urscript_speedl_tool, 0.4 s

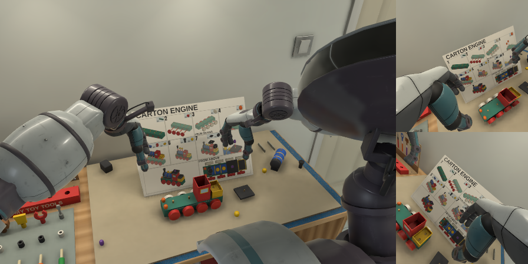R 141 631 840, 0 100 0, -57 0 82, 68, tips 21 13 153, 34 102 155, 9 102 155. L -153 585 725, 28 96 -10, 21 -16 -96, 68, tips 21 -13 153, 34 -102 155, 9 -102 154. Base. Camera 822, 1 56 83, 100 -2 0

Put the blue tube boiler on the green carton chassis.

speedl(in_tool([-0.239, -0.001, -0.041, 0.01, 0.01, -0.34]), a=5) # right
rq_move(107) # right
set_thumb([0.000, 0.000, 0.000]) # right
set_index([0.000, 0.000, 0.000]) # right
set_middle([0.000, 0.000, 0.000]) # right
speedl(in_tool([0.000, 0.000, 0.000, 0.00, 0.00, 0.00]), a=5) # left
rq_move(110) # left
set_thumb([0.000, 0.000, 0.000]) # left
set_index([0.000, 0.000, 0.000]) # left
set_middle([0.000, 0.000, 0.000]) # left
set_base([0.000, 0.000, 0.000])
